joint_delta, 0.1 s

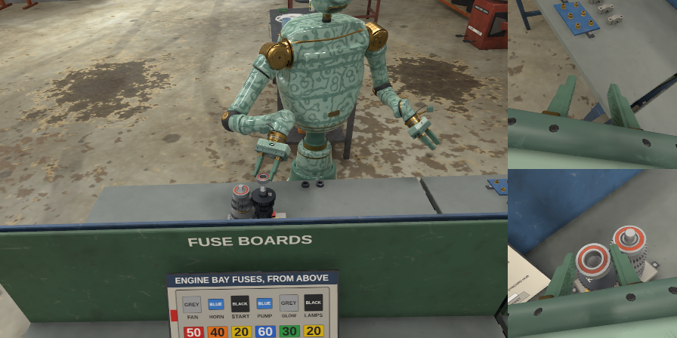R joints 13 46 -9 119 39 -116 -75, 463 -482 258, 52 -62 -59, -77 -63 -2, 47. L joints -8 25 -14 121 1 -80 -101, 430 333 127, 74 36 -57, 45 -89 2, 45. Torso joints 455. Base. Camera 1369 -845 1018, -75 27 -60, 38 92 -5

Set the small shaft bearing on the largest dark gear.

R503505486477483532495490 B500500500
